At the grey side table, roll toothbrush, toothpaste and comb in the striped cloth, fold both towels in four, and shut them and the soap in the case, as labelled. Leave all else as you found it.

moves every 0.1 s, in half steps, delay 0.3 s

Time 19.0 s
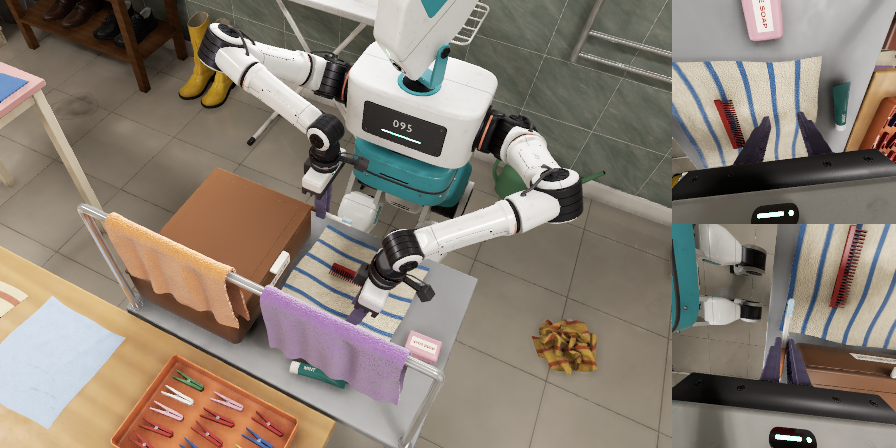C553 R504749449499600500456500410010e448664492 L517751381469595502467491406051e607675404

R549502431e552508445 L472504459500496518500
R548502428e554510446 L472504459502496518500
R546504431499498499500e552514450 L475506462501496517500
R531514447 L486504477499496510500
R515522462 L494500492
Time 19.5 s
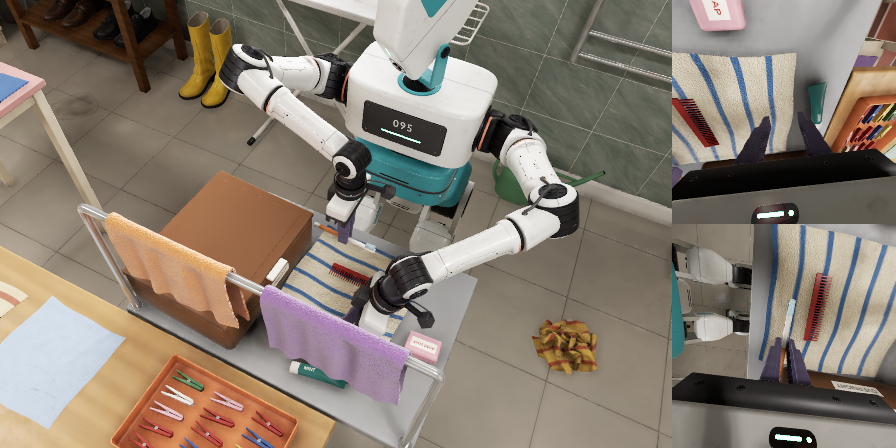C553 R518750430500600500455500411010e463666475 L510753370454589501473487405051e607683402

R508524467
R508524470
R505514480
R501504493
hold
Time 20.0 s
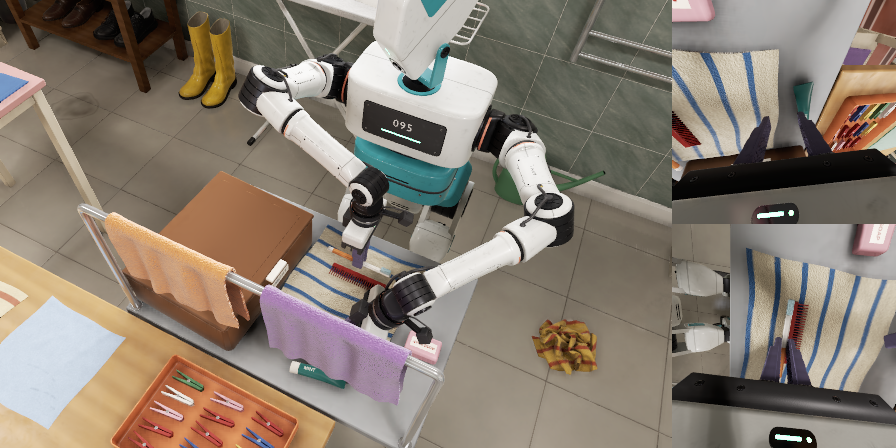C553 R524754418500600500456500410010e471671467 L507753366449586500476486404051e607685401

hold
R500506500 L486502482
R500514500 L470506465500500500497
R500518500 L462510458
R500518500 L464510460
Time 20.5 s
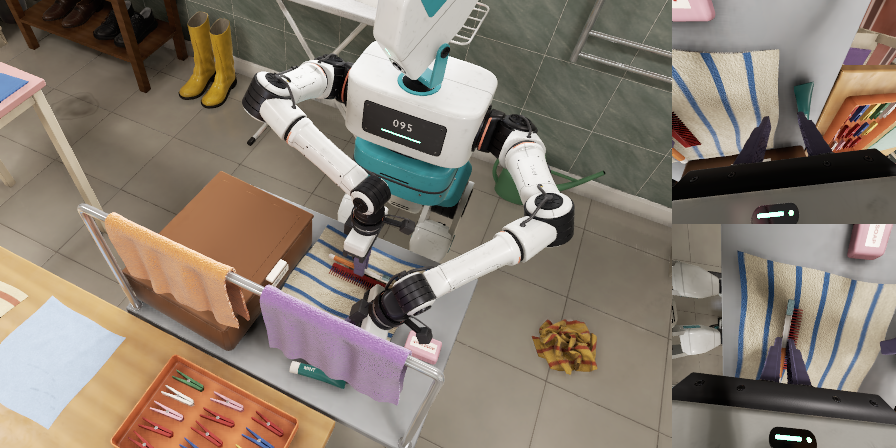C553 R524756416500600500456500410010e471672466 L507753365449586500476486404051e605686401

R500514500 L477516474
R499510501 L489522488
R500506500 L495526493
R500506500 L494524495
L494518497
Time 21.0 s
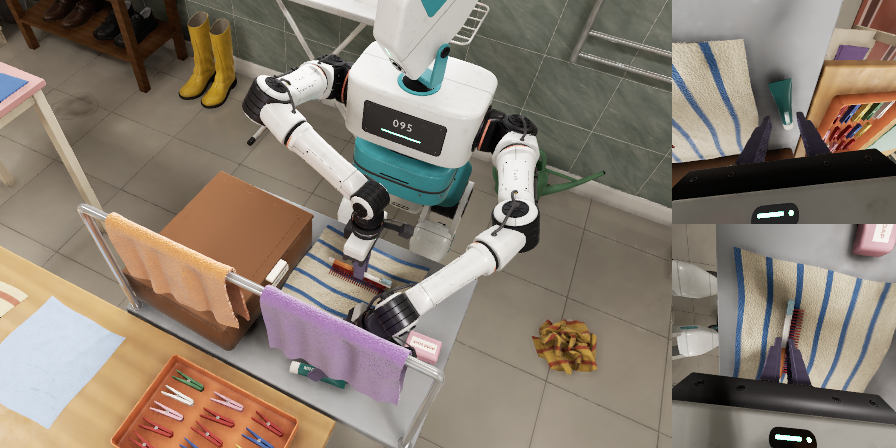C553 R524760416500600500456500410010e471673465 L499757357449586501476486404048e592693402

hold
hold
hold
L501500499500500500497
hold
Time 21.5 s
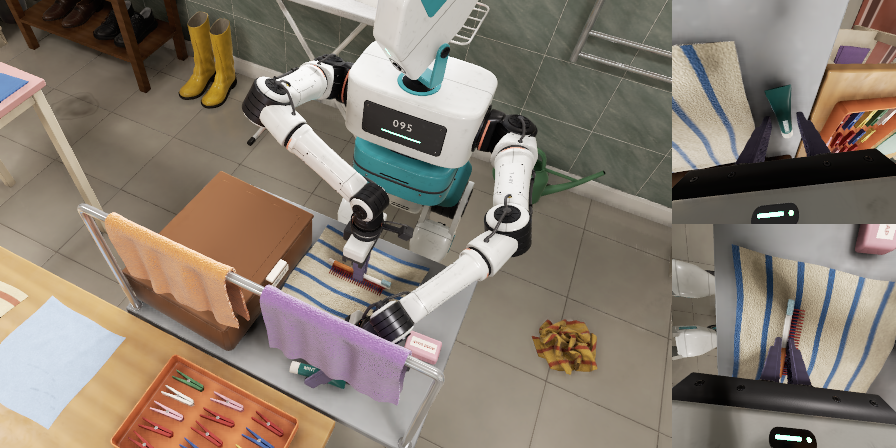C553 R524761416500600500456500410010e471674465 L498761356449586500476486404048e591695402

hold
hold
hold
hold
R500500500500500500509 L500500500500500500497
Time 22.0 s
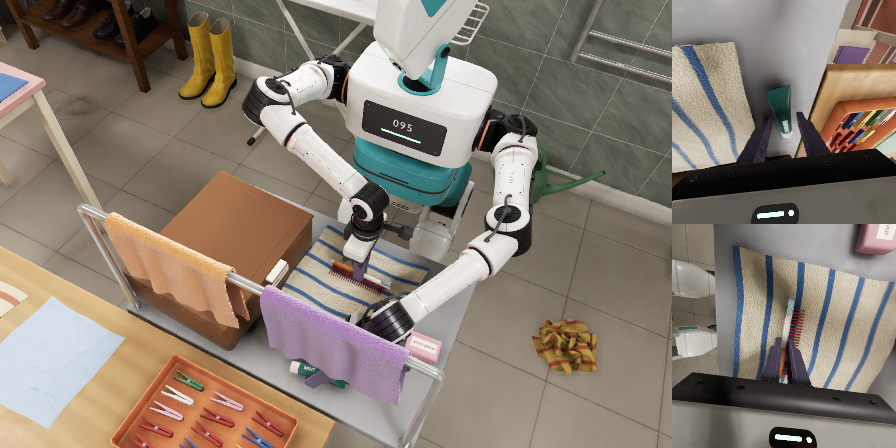C553 R524761416500600500456500410010e471674465 L498761356449586500476486404045e591695402

L500502500
L500502500500500500497
hold
hold
hold
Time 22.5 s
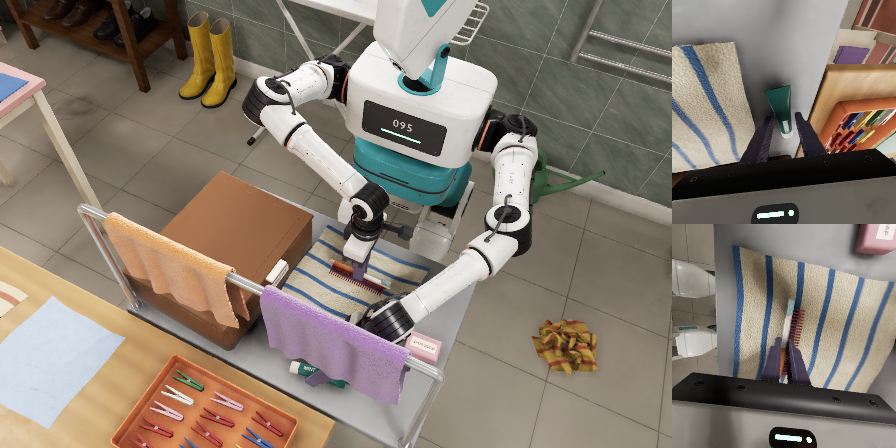C553 R524761416500600500456500410010e471674465 L498761356449586500476486404039e591695402

hold
hold
L500500500500500500497
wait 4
L500500500500500500497
hold
L500500500500500500497
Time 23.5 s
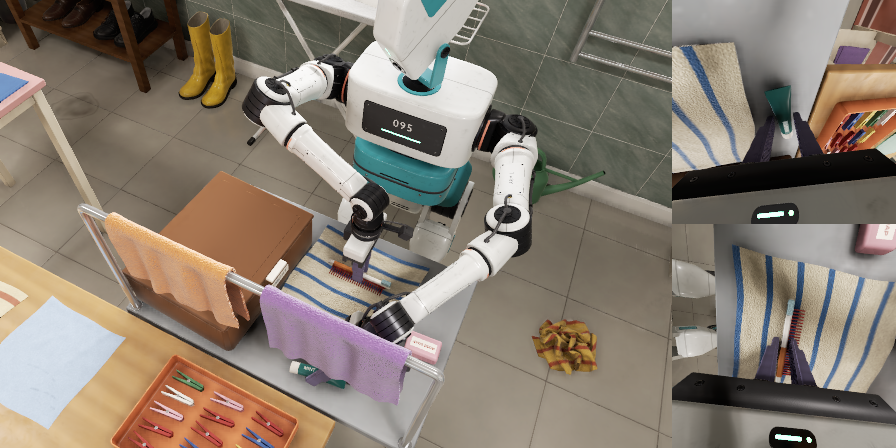C553 R524761416500600500456500410019e471674465 L498761356449586500476486404036e591695402

hold
hold
L500500500500500500497
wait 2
R500482500 L500492503
R500464500 L503484505
R500454500 L503480505
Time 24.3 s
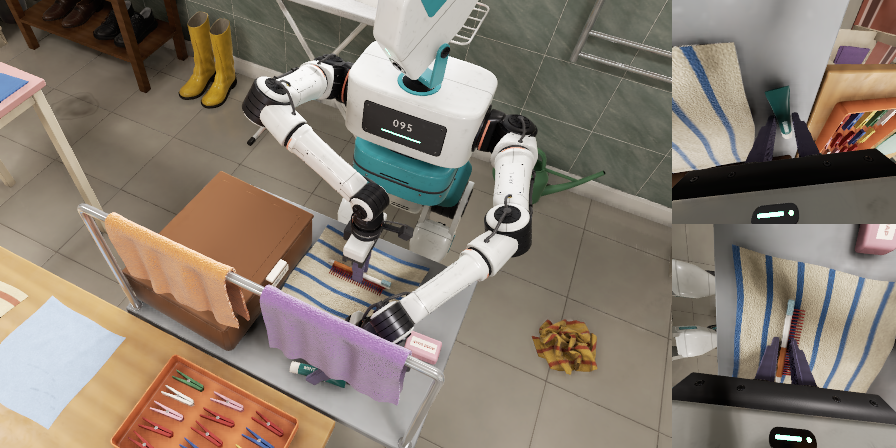C553 R524761416500600500456500410019e471674465 L498761356449586500476486404030e591695402

R497458506500500500505 L505480510
R489472536 L516478527
R483486568500500500511e465470539 L528474547e559456497
R479490583 L533472559e564452501
R478492582501500501513 L533474562503502500500e560458505
